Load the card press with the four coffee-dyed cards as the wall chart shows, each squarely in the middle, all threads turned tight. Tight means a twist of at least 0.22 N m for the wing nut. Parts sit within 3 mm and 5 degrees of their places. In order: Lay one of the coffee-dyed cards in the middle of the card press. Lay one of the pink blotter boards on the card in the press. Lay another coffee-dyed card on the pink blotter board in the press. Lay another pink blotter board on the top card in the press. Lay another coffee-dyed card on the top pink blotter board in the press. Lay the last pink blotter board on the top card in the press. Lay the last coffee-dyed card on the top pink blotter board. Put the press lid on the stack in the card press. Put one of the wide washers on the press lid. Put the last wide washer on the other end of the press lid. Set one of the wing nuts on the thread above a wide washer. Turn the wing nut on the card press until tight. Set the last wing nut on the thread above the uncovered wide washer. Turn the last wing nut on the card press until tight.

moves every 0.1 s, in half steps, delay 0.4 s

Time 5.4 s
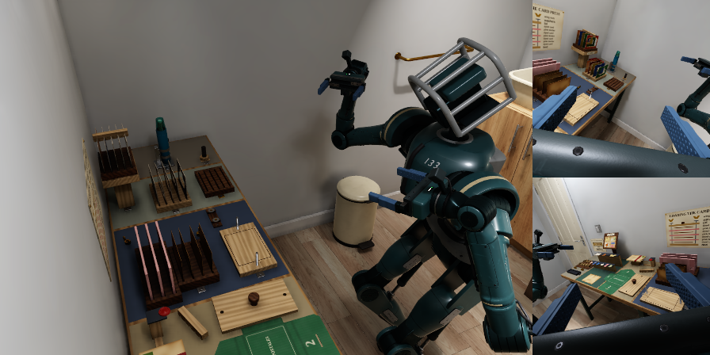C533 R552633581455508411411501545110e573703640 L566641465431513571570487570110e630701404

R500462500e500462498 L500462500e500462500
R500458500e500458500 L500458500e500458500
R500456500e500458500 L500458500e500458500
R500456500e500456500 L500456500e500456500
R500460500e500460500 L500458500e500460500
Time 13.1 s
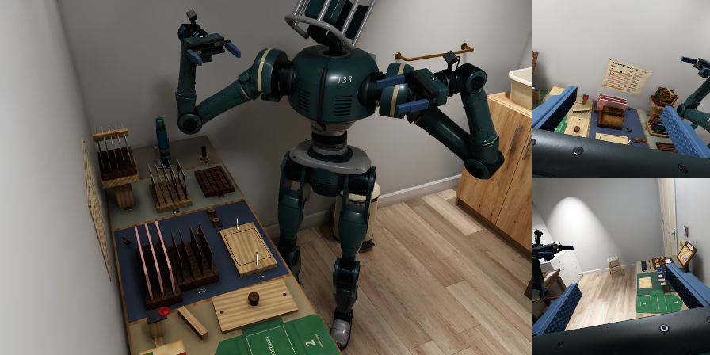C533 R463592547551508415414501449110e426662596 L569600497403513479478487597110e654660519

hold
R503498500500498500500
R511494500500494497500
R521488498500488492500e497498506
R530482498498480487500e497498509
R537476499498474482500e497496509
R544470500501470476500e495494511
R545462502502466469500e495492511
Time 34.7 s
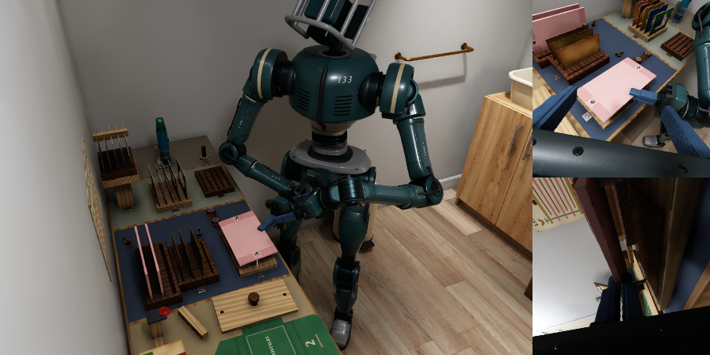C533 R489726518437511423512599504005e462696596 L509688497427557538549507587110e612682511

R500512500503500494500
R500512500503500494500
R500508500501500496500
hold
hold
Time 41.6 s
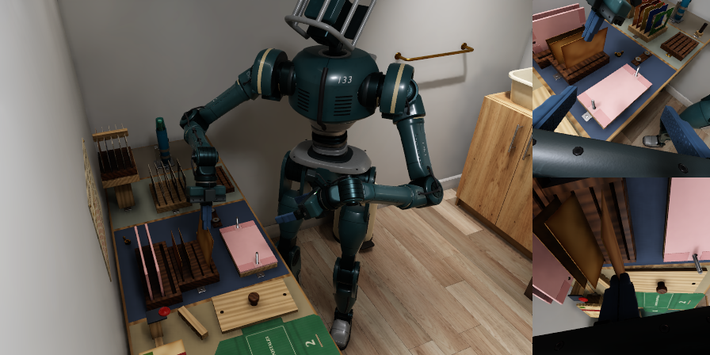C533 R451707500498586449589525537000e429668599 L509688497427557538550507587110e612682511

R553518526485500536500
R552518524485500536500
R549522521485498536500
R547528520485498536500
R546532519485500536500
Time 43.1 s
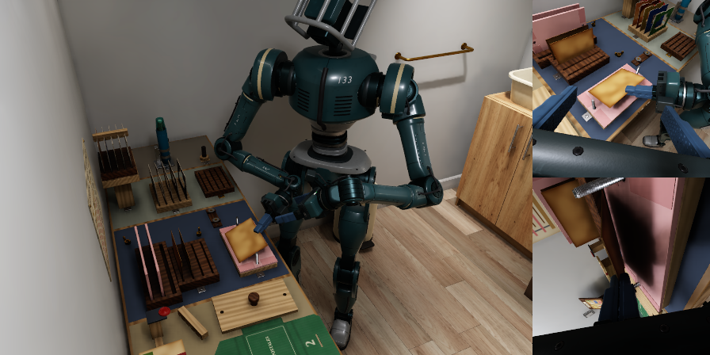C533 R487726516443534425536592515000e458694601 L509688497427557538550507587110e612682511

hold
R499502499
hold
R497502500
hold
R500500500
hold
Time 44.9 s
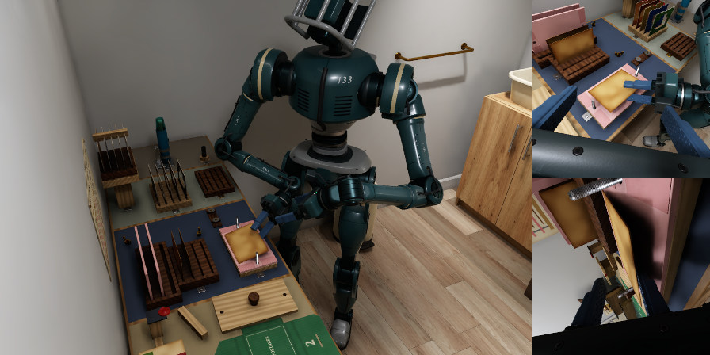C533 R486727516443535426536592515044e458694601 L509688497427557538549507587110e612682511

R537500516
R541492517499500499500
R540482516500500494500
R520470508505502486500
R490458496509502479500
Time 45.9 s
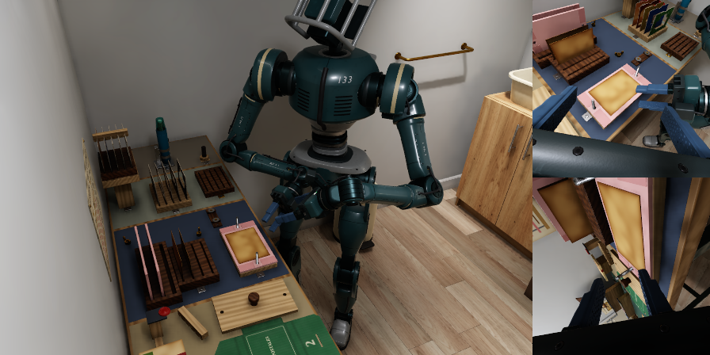C533 R495720520446543428545588518044e462696601 L509688497427557538549507587110e612682511

R411476460512500470500
R413476461513500471500
R411476463513500471500
R413476464512500470500
R414478463512500470500
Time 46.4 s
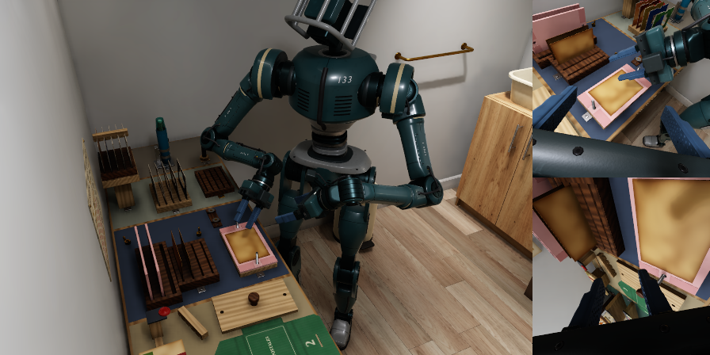C533 R473712510461563433566570527044e444684601 L509688497427557538549507587110e612682511

R416478461511500471500
R413476461511502471500
R414478463512502470500
R416480464512500470500
R417490462512500470500
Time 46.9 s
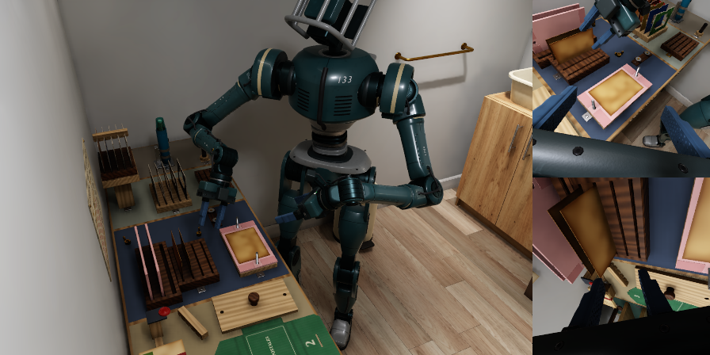C533 R449706499480579442582546534044e431671600 L509688497427557538549507587110e612682511

R417504465513500469500
R429516471511500471500
R447518480508500480500
R469514489505500489500
R487506496
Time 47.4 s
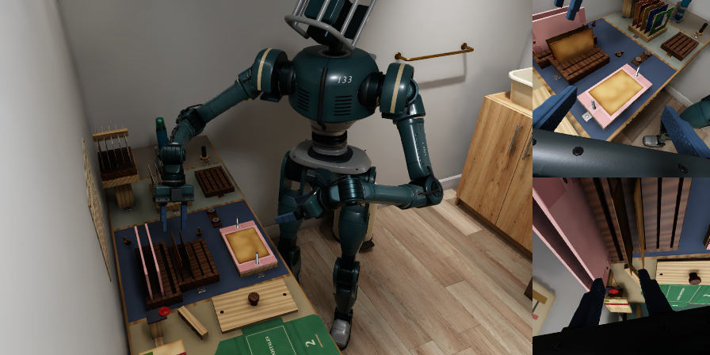C533 R426700488503587451591518537044e428663590 L509688497427557538549507587110e612682511

hold
hold
hold
hold
R499512501501500499482
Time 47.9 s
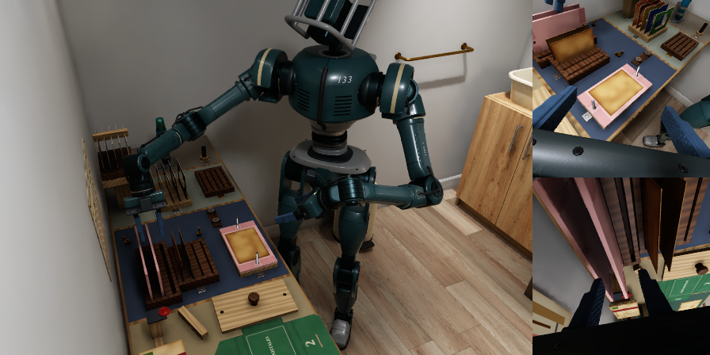C533 R414703483518588456592500539044e430660577 L509688497427557538549507587110e612682511

R497524500
R497534497
R496538499
R497534500
R497526500
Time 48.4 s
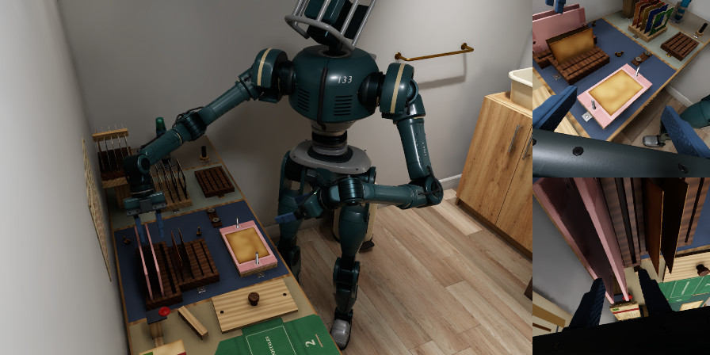C533 R413705483518588457592500539039e430660577 L509688497427557538549507587110e612682511

R499514499
hold
hold
hold
R500500500500502500474
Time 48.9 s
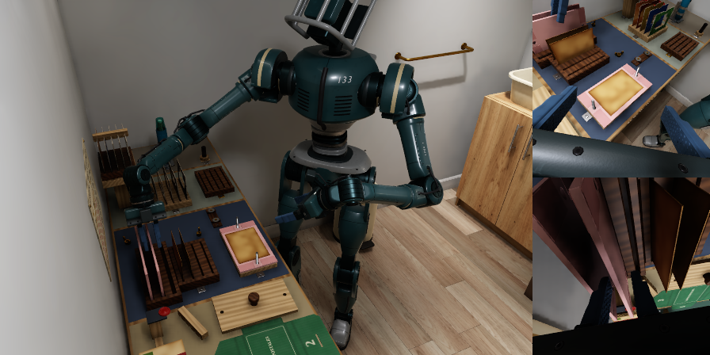C533 R412713483518588457592500539026e432662576 L509688497427557538549507587110e612682511

hold
hold
hold
hold
R501500501
R501490501500500500500
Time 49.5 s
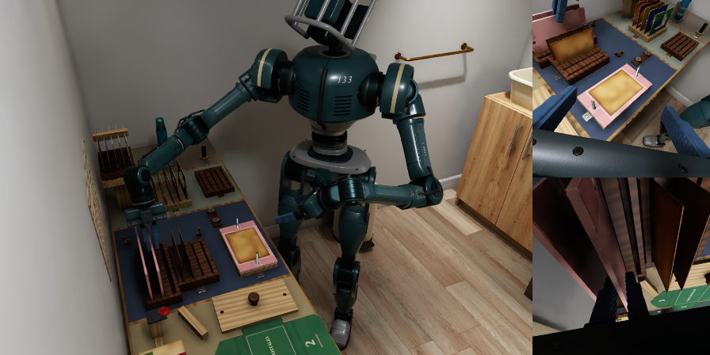C533 R412713483518588457593500538009e433662576 L509688497427557538549507587110e612682511

R501470501
R506444503499500501500
R513422504497500509500
R521416509495500517500
R533420515489502526500
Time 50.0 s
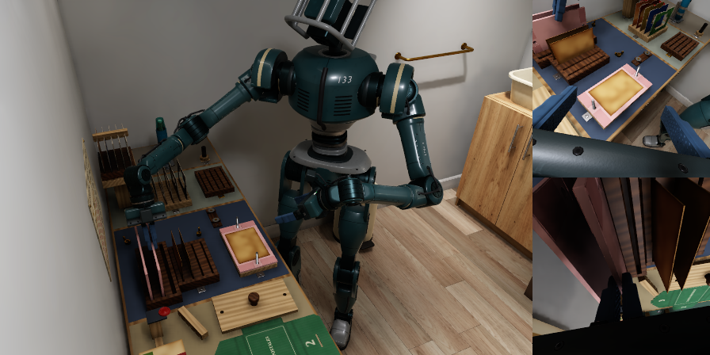C533 R412712483517588456592501538005e432662576 L509688497427557538550507587110e612682511

R543432519487500531500
R549440521487500534500
R559460525487500531500
R574484532488498530500
R584502536488498530500
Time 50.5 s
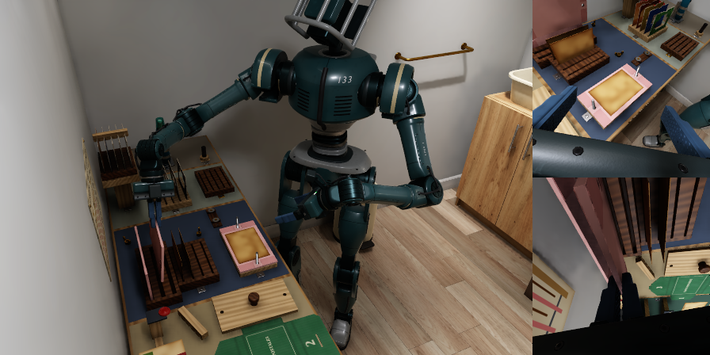C533 R418692486503587451591518537005e427659584 L509688497427557538550507587110e612682511

R589512537488500530500
R593518539488500530500
R590520539488498530500
R583526535488498530500
R577536532487500531500
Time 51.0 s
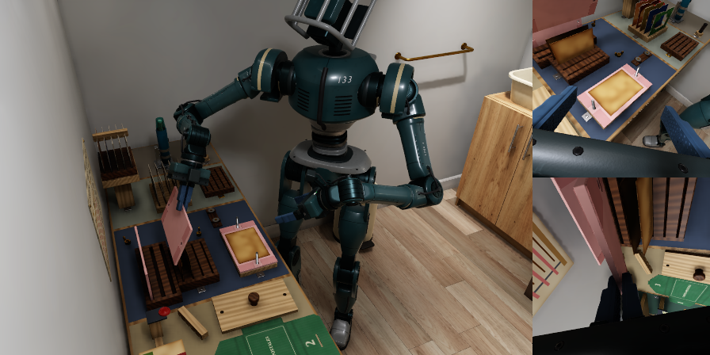C533 R437686494478578441581548533005e425660595 L509688497427557538550507587110e612682511

R570542531487500534500
R566546529485498536500e541550495
R563550527485498536500e545548496
R560550527485500536500e551550496
R560550527485500536500e555548497
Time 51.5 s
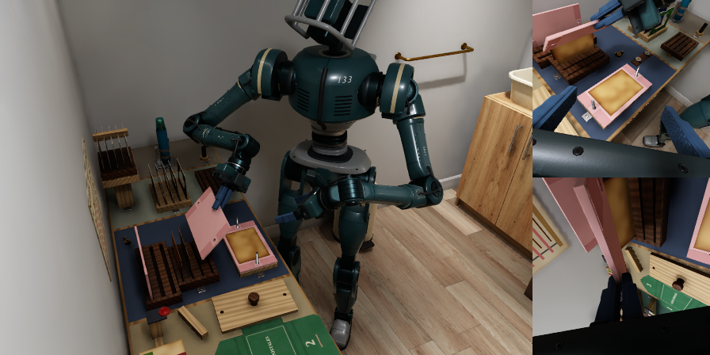C533 R460694505457560433564573525005e432671597 L509688497427557538550507587110e612682511

R559552525487500534500e556544496
R556552525487498534500e555538494
R554554524484498534500
R547546520487498529500
R533532515491500521500e548526510
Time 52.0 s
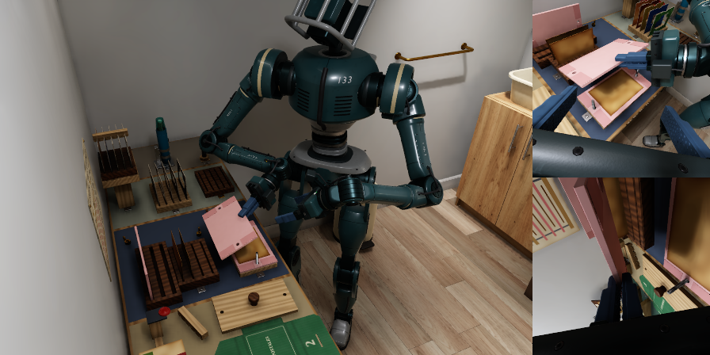C533 R477708512442534426536592514005e445685596 L509688497427557538550507587110e612682511

R519520509495500514500e534520516
R507510504e516508510
hold
hold
hold
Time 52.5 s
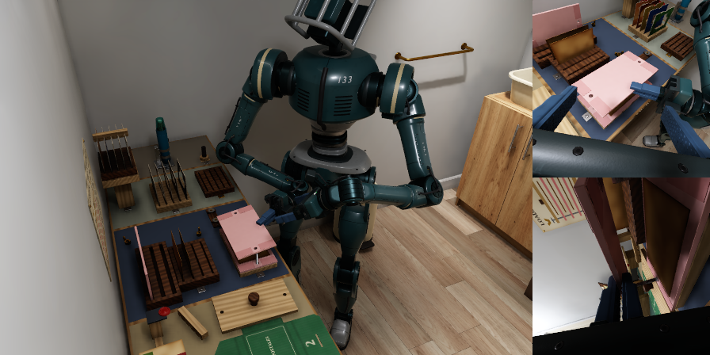C533 R489720518436509424510599503005e460695596 L509688497427557538550507587110e612682511

R500500500
R499504499500502503500
R499508499
R500510500
R500512500
R500512500
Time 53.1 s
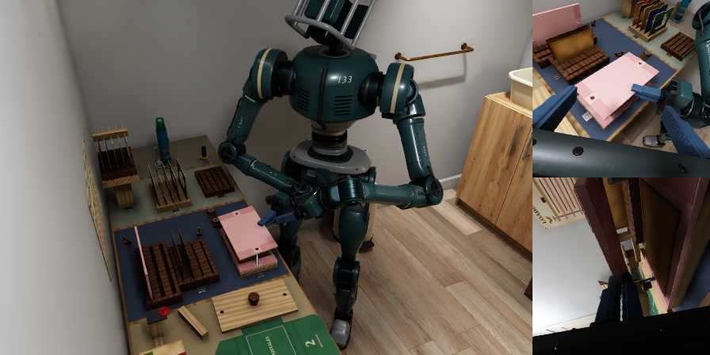C533 R489721518436508423509600503005e462696597 L509688497427557538549507587110e612682511

R500512500
R500512500501500496500
R500512500503500491500
R500514500504500490500
R497514500504500490500
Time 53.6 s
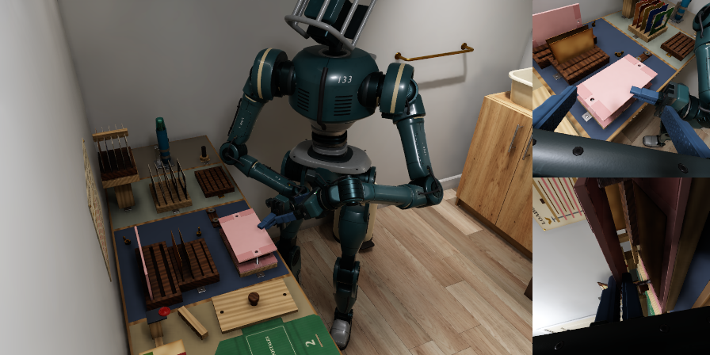C533 R489724518435507424508600503005e463696597 L509688497427557538549507587110e612682511

R497514500504500490500
R500514500505500491500
R500512500504500493500
R500506500
hold
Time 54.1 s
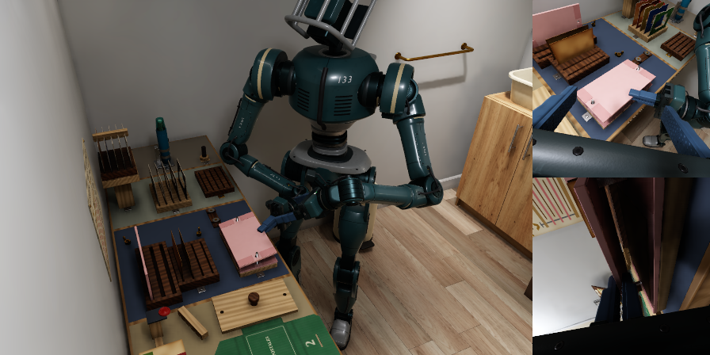C533 R489727518437514424516599506005e463696598 L509688497427557538549507587110e612682511

hold
R500500500501500499514
hold
R500502500500500500500
R500500500
R501500501
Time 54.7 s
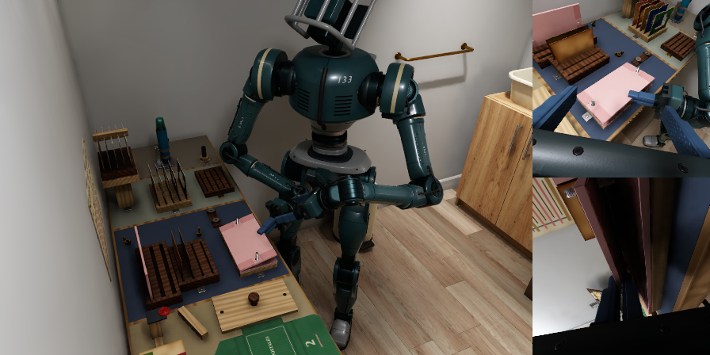C533 R489729518437519424520598508005e463696598 L509688497427557538549507587110e612682511

R507500504
R516500507
R529496511
R537490513501500499500
R530476512503500491500
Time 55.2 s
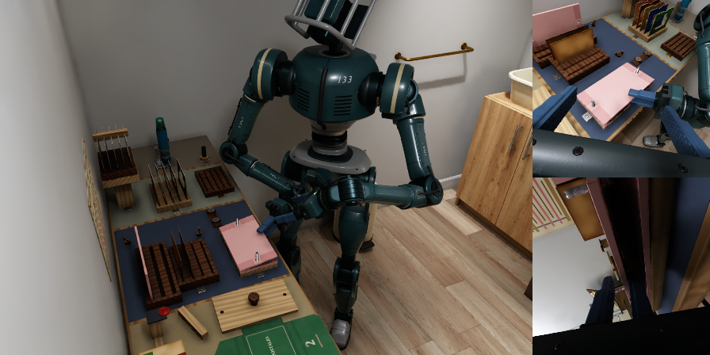C533 R489729518437519424520598508019e463696598 L509688497427557538549507587110e612682511

R511462505507500484500
R483458492512500476500e466488501
R463460481512500470500e452480498
R448470476512500467500e446474501
R441478472512500467500
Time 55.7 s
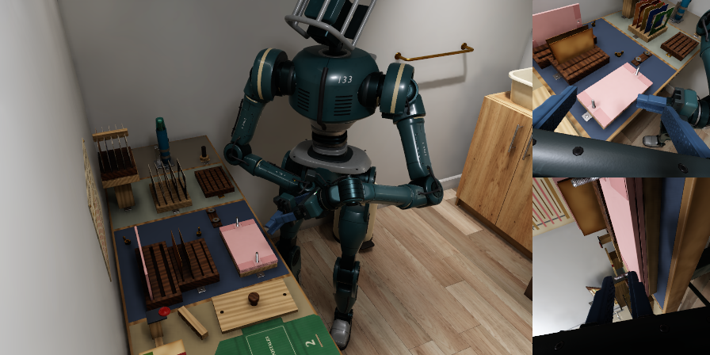C533 R496726521438523425525596510019e467698599 L509688497427557538549507587110e612682511

R440480470513500469500
R440480470515500467500
R440482473513500466500
R438480472512502467500
R440480473515500467500
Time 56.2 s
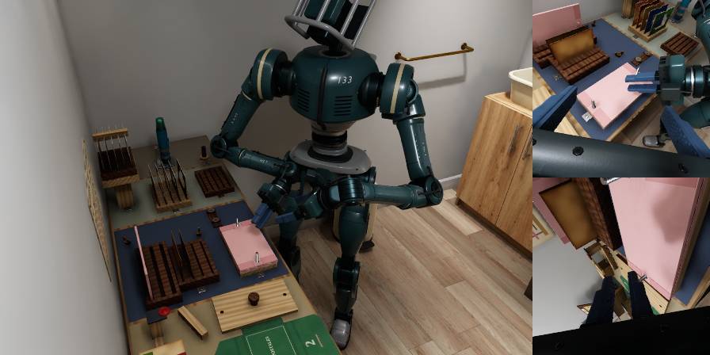C533 R485717515449549429551584521019e454692600 L509688497427557538550507587110e612682511

R441480472515500467500
R441482472513500466500
R440482473513500466500
R440482473513500466500
R441482472513500466500
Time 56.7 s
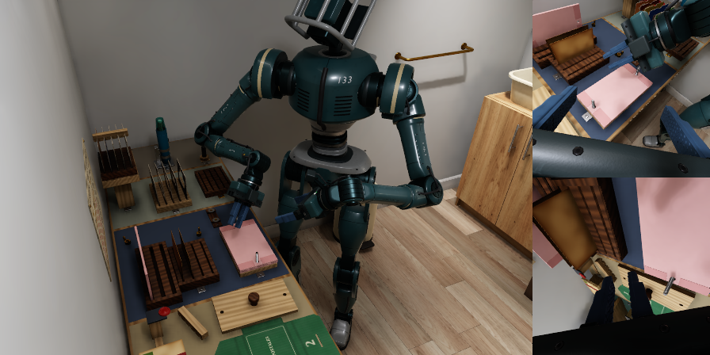C533 R468711507468570437573561530019e440682601 L509688497427557538549507587110e612682511

R441484472513500466500
R438488472513500466500
R434500473513500469500
R431512473513500469500
R444518477511500474500
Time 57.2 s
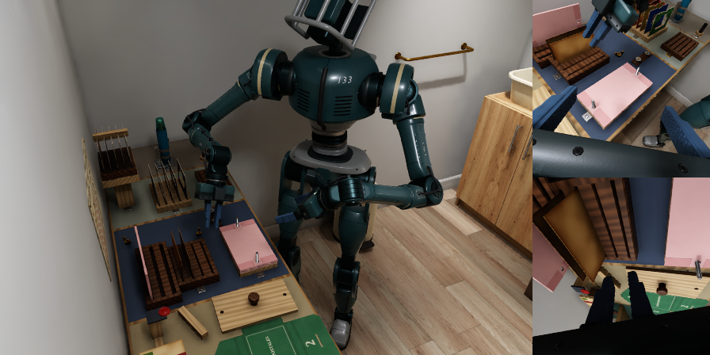C533 R452706499493584446588531536019e431671599 L509688497427557538549507587110e612682511

R463514484505500483500
R481508493
R496502499501500499500
hold
hold
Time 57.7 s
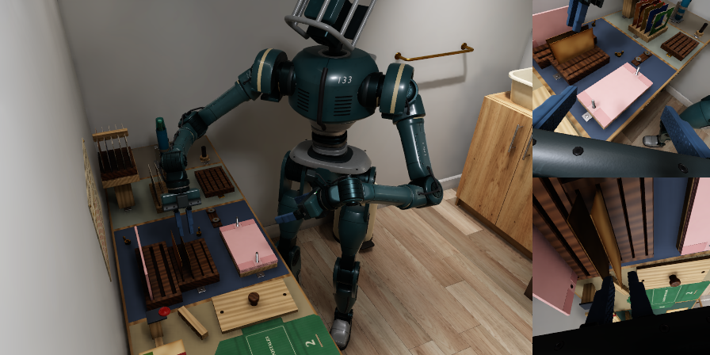C533 R435708492517588456592502538019e429666592 L509688497427557538549507587110e612682511

R501520501
R501536501
R501544501
R501538501
R501524501
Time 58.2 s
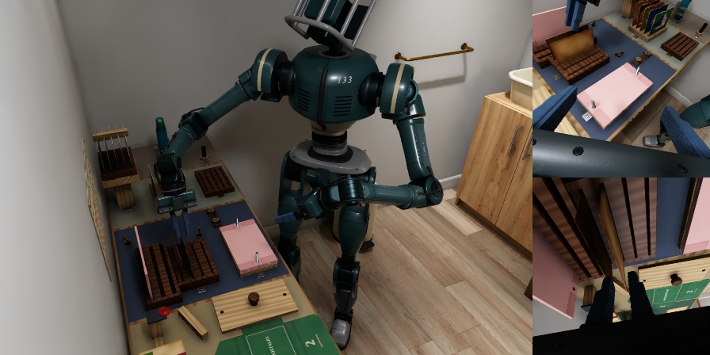C533 R434708491518588457592500539019e430666590 L509688497427557538549507587110e612682511

R500508500
hold
hold
R500500500500502500481
hold
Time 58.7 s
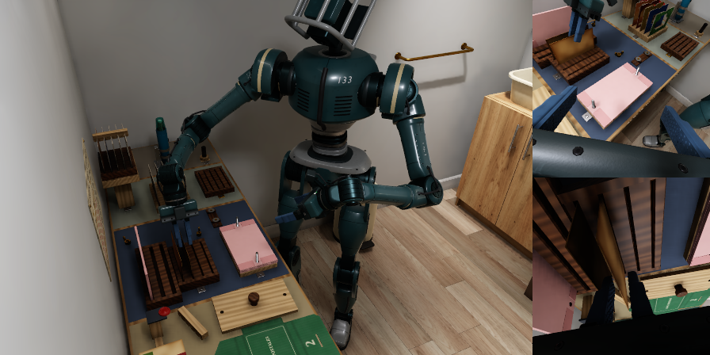C533 R434717492518588457592500538019e431669591 L509688497427557538549507587110e612682511

hold
hold
R500496500
R500484500
R504470501500500503500
R513458507496500510500
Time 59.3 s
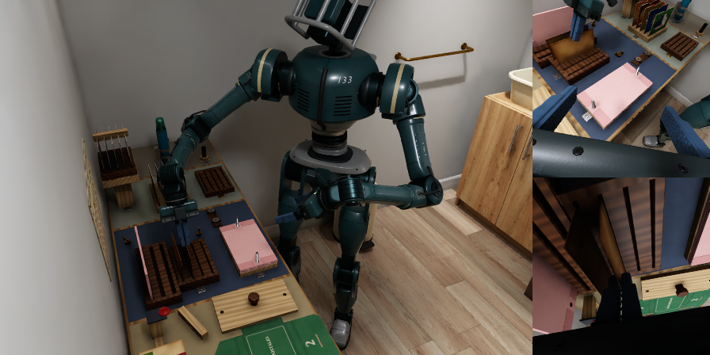C533 R434717492518588457593500538001e431669591 L509688497427557538549507587110e612682511

R524454512492500517500
R539466520491500524500
R550480526489500531500
R562496528487500534500
R569504532485500536500
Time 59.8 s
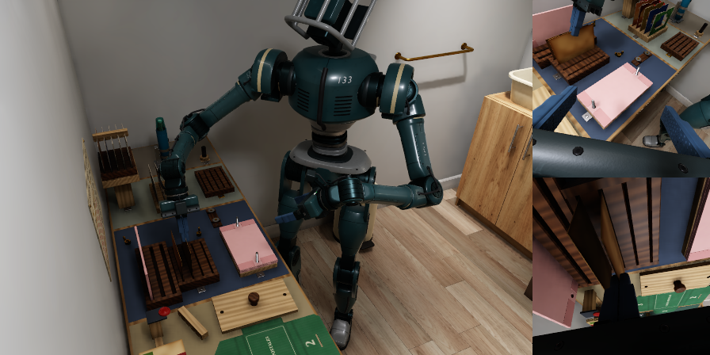C533 R435712492514588455592504538000e430668592 L509688497427557538550507587110e612682511

R573510534487500534500
R573512534487498534500
R570514531485498536500
R570516531485500536500
R567518531485500536500
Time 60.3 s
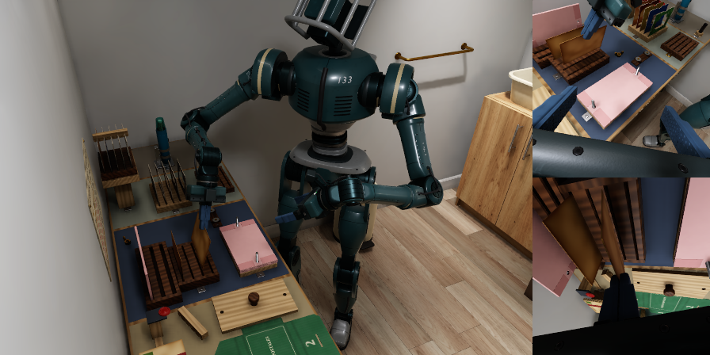C533 R450707500489583446587534535000e430669600 L509688497427557538550507587110e612682511

R566520529485500536500
R557524527485500536500
R550528523485500536500e545534496
R546532519485498536500
R541534515485500536500
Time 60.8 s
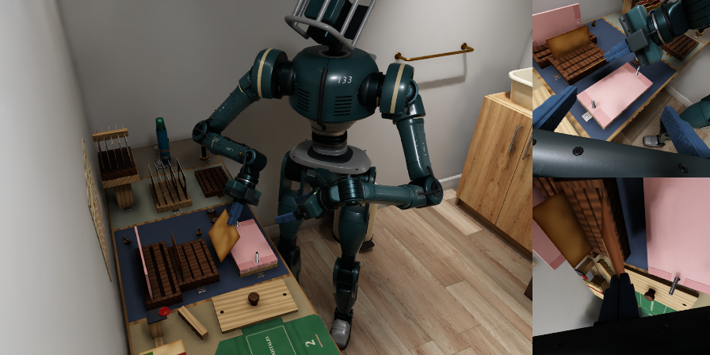C533 R469711509465568435571565529000e440681602 L509688497427557538550507587110e612682511

R534534513488500530500
R526530511491498521500
R511524505
R503516503
R500508500500500500500
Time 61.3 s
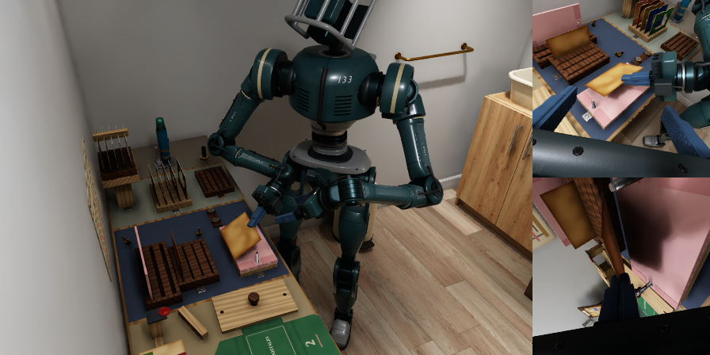C533 R483719515446543428545588518000e453691601 L509688497427557538550507587110e612682511

hold
hold
hold
R496498499
hold
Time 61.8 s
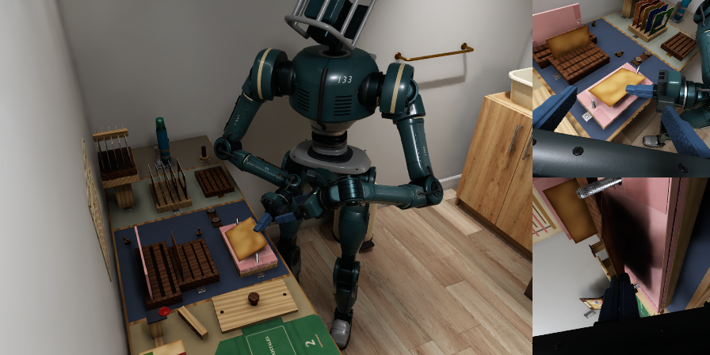C533 R486725516442534426536592514000e458694601 L509688497427557538549507587110e612682511

R499500499
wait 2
R500500500499500501540
R500500500499500501540
R500500500500500500540
R500500500500500500535
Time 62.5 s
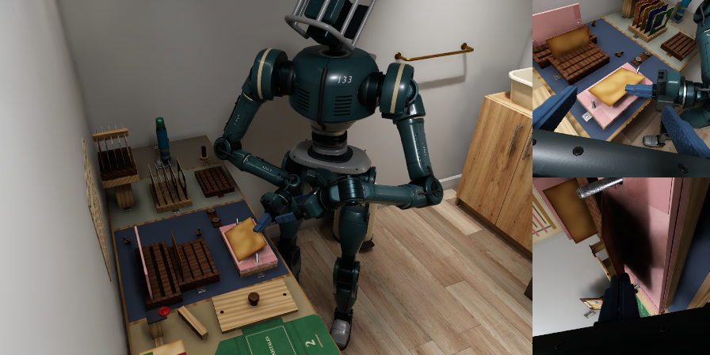C533 R486725516442534426536592514000e457694601 L509688497427557538549507587110e612682511

hold
hold
hold
hold
hold
